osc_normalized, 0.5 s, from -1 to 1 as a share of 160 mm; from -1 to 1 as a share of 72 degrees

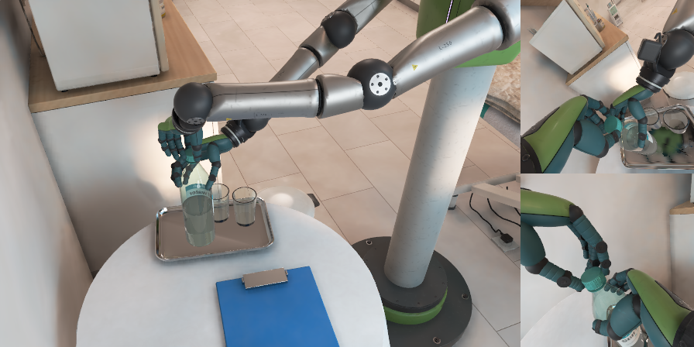R 730 216 194, 30 80 -52, 94 -35 0, 59, tips 16 9 124, 21 80 125, 4 87 124, -12 88 121, -28 81 109. L 730 216 274, 2 -1 -100, -36 93 -2, 15, tips 26 -33 122, 24 -74 126, 3 -53 122, -12 -59 122, -28 -61 109. Camera 674 1051 896, -9 -77 -64, -99 13 -1

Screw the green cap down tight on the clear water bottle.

[0.000, 0.000, 0.000, 0.000, 0.000, 0.000, 0.08, -0.006, 0.000, 0.000, 0.000, 0.000, 0.000, 0.000, 0.000, 0.000, 0.000, 0.000, 0.000, 0.009, 0.001, -0.002, -0.002, -0.003, 0.000, 0.000, 0.000, -0.015, 1.00, 0.008, 0.062, 0.041, 0.005, -0.071, 0.040, 0.002, -0.017, 0.008, 0.000, 0.000, 0.000, 0.000, 0.000, 0.000]
